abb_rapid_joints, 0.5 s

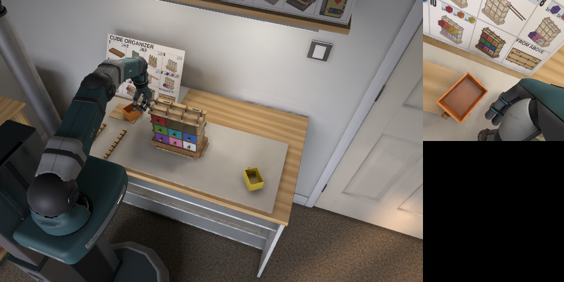R joints -101 73 47 60 35, -89 625 106, -25 -55 -80, 33 73 -60, 18, tips 15 30 125, 21 63 126, 4 64 126. Torso joints 758. Base. Camera 550 -251 1108, -19 62 -76, 94 33 3
MoveAbsJ [-100.6,72.8,47.2,60.1,35.0], vmax, fine, tool0;
g_MoveTo 18.3;
Set_thumb [15.0,30.1,124.8];
Set_index [20.8,63.0,125.6];
Set_middle [4.2,63.7,125.6];
Set_torso [757.5];
Set_base [0.0,0.0,0.0];

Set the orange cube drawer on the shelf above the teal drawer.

MoveAbsJ [-100.4,72.5,47.7,59.8,34.7], vmax, fine, tool0;
g_MoveTo 18.0;
Set_thumb [15.1,29.8,124.8];
Set_base [-67.3,0.0,0.0];
